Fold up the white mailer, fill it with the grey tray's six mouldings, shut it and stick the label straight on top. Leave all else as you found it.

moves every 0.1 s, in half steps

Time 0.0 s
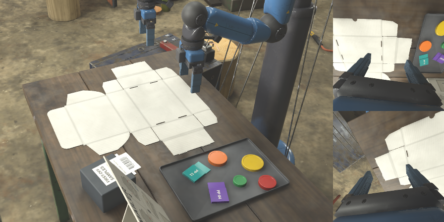C538 R485691606500600500530500405094e549649650 L523684521500600500530500405094e590651555

hold
E490498
E468494
E444490
E435489
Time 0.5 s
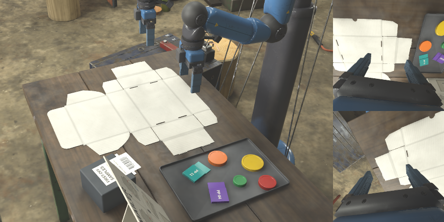C538 R485691606500600500530500405094e549649650 L523684521500600500530500405094e590651555

E449491
hold
hold
hold
hold
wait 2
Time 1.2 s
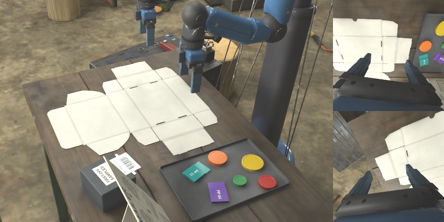C538 R485691606500600500530500405094e549649650 L523684521500600500530500405094e590651555

R537514476499460502496 L457518545513496506482
R572530451501418503492 L416538589528492511465
R580538445503406503500 L409548597532490512500
R573538447501406503489 L413552592533490515460
R569540452499406502500 L419556584533490515460
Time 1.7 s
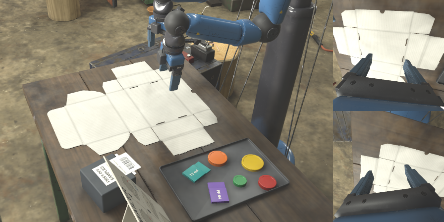C538 R501698594498600501583502444083e557650652 L504695541491597522535523409080e584650554

R564542455499406502496 L428560576533490515460
R557544459501406503500 L437564568533490515460
R551546464501406503497 L447568557531490514466
R541548471499416502500 L466580535522494511500
R529550480499430502500 L485588516511496505500
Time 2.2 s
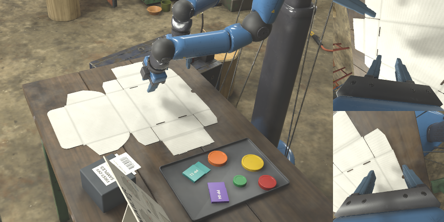C538 R516711584495600499596505528076e560651653 L488714557478586546538551423033e576649552

R516556488500460500500 L496576505505498504500
R505558497500488500500 L500552500
R500536500 L501526498
hold
R496500499
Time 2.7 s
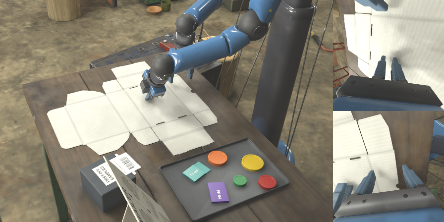C538 R519722583495600498589505545076e560651652 L487724558476584548537554424019e573648551

hold
hold
hold
hold
hold
R497500497
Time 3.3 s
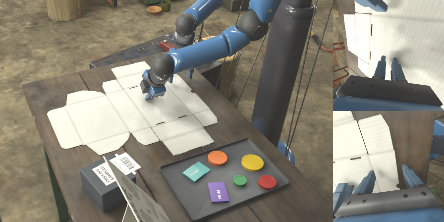C538 R518722583495600498589506545076e560651652 L487724558476584548537554424019e573648551

hold
hold
hold
R489520495 L500516500
R480536492501500498500
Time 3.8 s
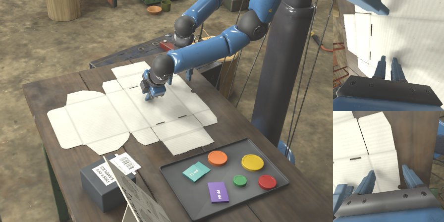C538 R517725582495600498589505545076e559651651 L487724558476584548537554424019e573648551

R476528490 L500518500
R476512490
R476506488
R478504489
R480498490 L502518501
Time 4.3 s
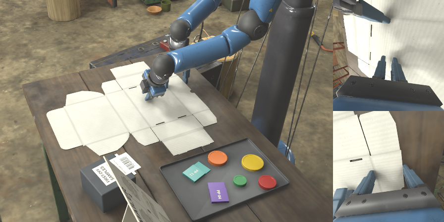C538 R514727581497600499589503545077e556650647 L487724558475585547537553424019e573648551

R482490490
R485480489
R485476489
R483474488
R483474488
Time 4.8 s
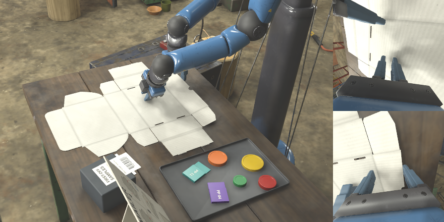C538 R512722580497600499589503545078e556650647 L486724557475585547537553424019e573648551

L507518504501500496500
R487492490
hold
hold
R483484488
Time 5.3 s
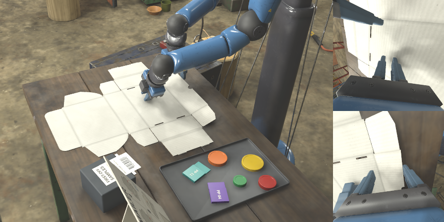C538 R512721580497600499589503545078e555650646 L486724557475585547537553424019e573648551

R476470484
R470466482
R482476492
R513504506499500502500
R543536522499500504500
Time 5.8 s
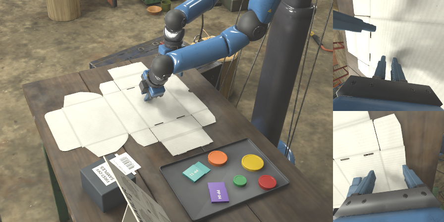C538 R510717578495600498589505545076e555649646 L486724557475585547538553424019e573648551

R540552521496500505500 L505512504
R518552510 L502510501
R494534498497500503500 L502510501
R482510490498500506494
R482488490498500506500
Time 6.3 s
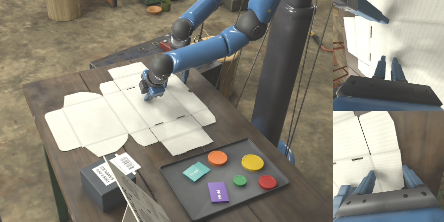C538 R512726580491599496589510545077e558650649 L486724557476585547538553424019e572648551

R484470491496500507484
R480454490491500514500
R477446487487500521489
R472448483485502527500
R463450476484502533492
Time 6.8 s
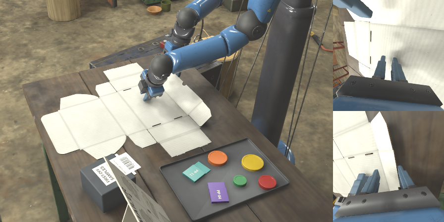C538 R508714578474596487585529543045e561651654 L486724557475585547537553424019e572647551

R456460474481500534500
R451474474482500532496
R464508482488502524500
R480544490493502515495
R493562496495500509500
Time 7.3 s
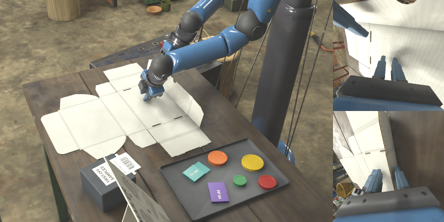C538 R500714574456587478578549539036e562651656 L486724557475585547537553424019e572647551

R498564499497500501478
R511546505507500485500
R520522508512500474477
R517508507510500480500
hold
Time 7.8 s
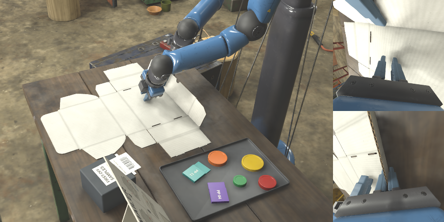C538 R503723575466592483582538543007e561651653 L486724557476585547538553424019e572648551

hold
hold
hold
hold
hold
L503472503
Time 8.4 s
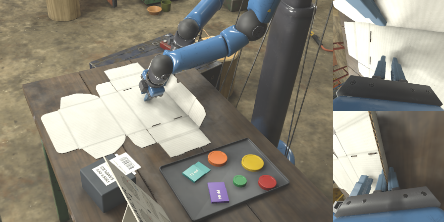C538 R503723575465592483582539543007e561651653 L486724557476585547538553424019e572648551

R501504509 L503430497502500501512
R485504533499498496500 L499400468507494504500
R468504557497492495500 L501394437515488507523
R461502565497490495500 L498406424518486510500
R460504567499490496500 L499430422518486510524
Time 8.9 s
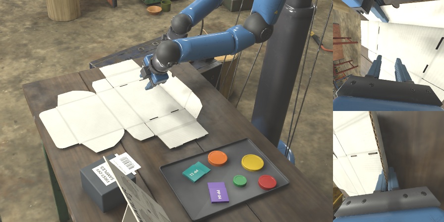C538 R498723584468593480580538547007e563651659 L487700546468579553540562432043e577649549

R459502565499488496500 L499478416519486508500
R459502565497488495500 L498524413520486510511
R459500565493490496500 L498560420520486510500
R460498563489490495500 L497576436516488509500
R462496561486490491500 L492578472507492504500
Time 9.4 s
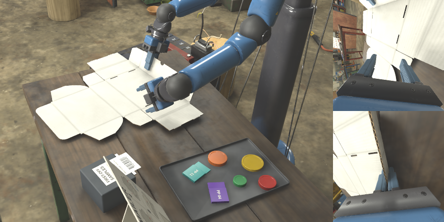C538 R486722602472592472574539555007e567651662 L486708525454565561541576450066e572645537

R466496556484492491500 L485572508
R480498538488496492500 L470546537
L460514548500500500464
L473488532503500503500
R503504499499500496500 L493474508506500506460
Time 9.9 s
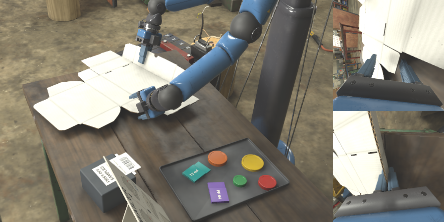C538 R481721610476590464572541555007e567651662 L479717531453563561541577452066e565642536

L503480499505500506460
L501492498501500503460
L497500501502500501466
R504504501
L499500502
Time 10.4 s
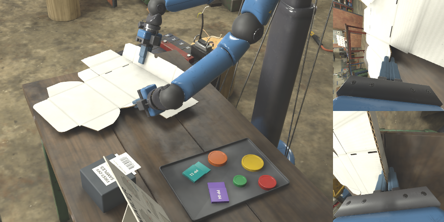C538 R481721609476590465572541556007e566651662 L479714532451559564539580455003e566643536

L501500496498500499500
hold
hold
hold
L508484502480510531500
L514470509463520566500
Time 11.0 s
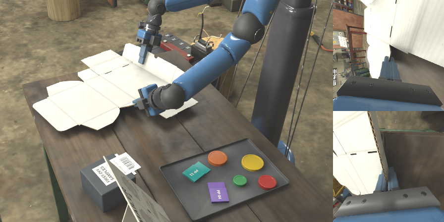C538 R481721609476590464572541555007e566651662 L479713532446558562530581450002e570645538

R503500503496502499500 L521470513457528577500
R505502504494502505500 L521472515455536576500
R503502505492502506500 L521478515450542572500
R501502504491502503500 L519482514445546569500
R499502504491502503500 L517486514442548566500
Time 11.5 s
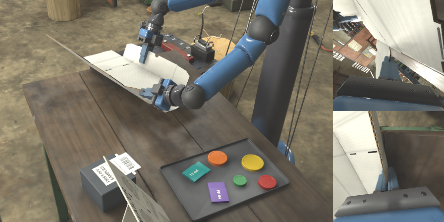C538 R481721610472587459571547552007e570651663 L484706536430539560466556425002e581649545

R501502503491502503500 L514490515439548563500
R501504503491502503500 L514496515437546560500
R501504503492502504500 L518502516435542559500
R502506501495502503500 L521510519435532559500
R500506500497502501500 L524516522437524562500
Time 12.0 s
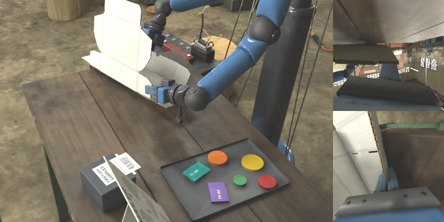C538 R482720610467581452568556547007e573651664 L489704539433533566426468441002e583649546

L524522522436520564500
L519522521442516559500
L512518516463510537500
L503510511487504508518
R497502495505504491500 L496500507515496479500
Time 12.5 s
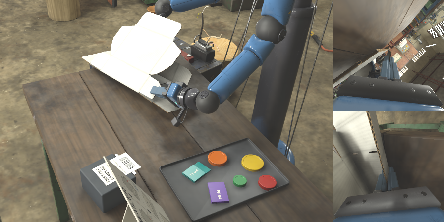C538 R482721611466581452567556548007e574651664 L493707542426527562446421469002e588651551

R495502494512502483500 L491494503538488459522
R497502495518496474500 L485490495550480448500
R497500495522494469500 L484488491553476445504
R497500495525494468500 L487496490551472449500
R497502495528494469500 L490502491546470454500
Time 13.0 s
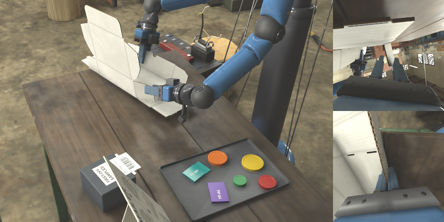C538 R481721610486594468575531558007e561651660 L490705540427532561432473432028e587650550

R500504494529494473500 L508510507517488453500
R500506494527496479500 L525514520486510452500
R502504494526498485500 L532518527473516454500
R502504494522498490500 L527524536471516458493
R503508497517498499500 L505528550473510466500
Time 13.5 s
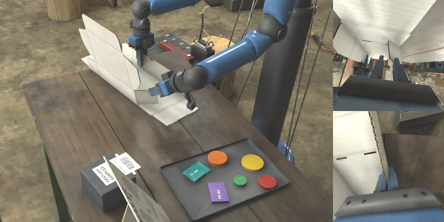C538 R480722608501600494576503564007e548649651 L495709546449565556425499434028e590651554

R503510499513498506500 L482530559478502476492
R502510501511498505500 L459522556487500488500
L450512545495502494492
L473504527
L508500513500500500495
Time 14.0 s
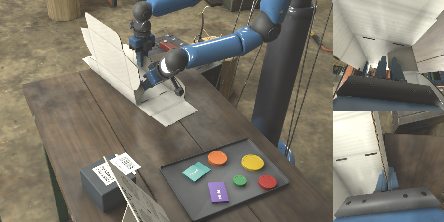C538 R480723608499600499577502564007e548649650 L487714558458577549424500435017e585650554

L552498500500498500500
L583496490500494500500
L589498477500488500500
L583500467502484501488
L580502460502482501500
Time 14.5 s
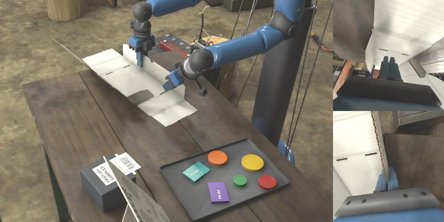C538 R480723608498600499577502564007e547649650 L507713555454577545430500429000e604651562

L572502457500482500500
L544500474500488500500
L513500492
hold
hold
